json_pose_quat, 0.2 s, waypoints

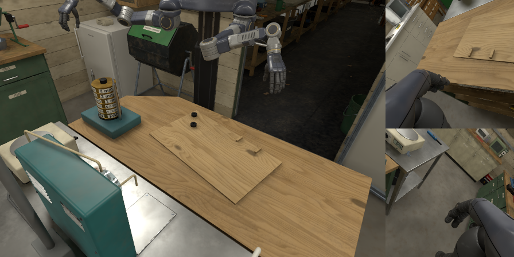R 273 -711 1203, 0 -1 -100, 94 -35 0, 50, tips 15 14 124, 24 80 125, 6 79 125, -10 40 66, -21 39 59. L 459 362 1067, 0 0 -100, -97 -26 0, 96, tips 15 12 123, 21 -106 124, 4 -106 125, -13 -107 122, -28 -104 102. Base. Camera 1544 185 1593, -78 -13 -61, -18 98 2
{"right": {"position": [0.273, -0.711, 1.203], "rotation": [0.004, 0.823, 0.568, -0.003], "gripper": 0.050, "thumb": [0.015, 0.014, 0.124], "index": [0.024, 0.080, 0.125], "middle": [0.006, 0.079, 0.125], "ring": [-0.010, 0.040, 0.066], "little": [-0.021, 0.039, 0.059]}, "left": {"position": [0.459, 0.362, 1.067], "rotation": [0.001, 0.794, -0.608, 0.001], "gripper": 0.096, "thumb": [0.015, 0.012, 0.123], "index": [0.021, -0.106, 0.124], "middle": [0.004, -0.106, 0.125], "ring": [-0.013, -0.107, 0.122], "little": [-0.028, -0.104, 0.102]}, "base": [0.000, 0.000, 0.000]}

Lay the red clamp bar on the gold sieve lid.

{"right": {"position": [0.272, -0.712, 1.202], "rotation": [0.003, 0.823, 0.568, -0.002], "index": [0.024, 0.079, 0.125], "little": [-0.021, 0.040, 0.059]}, "left": {"position": [0.459, 0.360, 1.068], "rotation": [0.000, 0.794, -0.608, 0.000]}, "base": [0.005, -0.022, -0.021]}
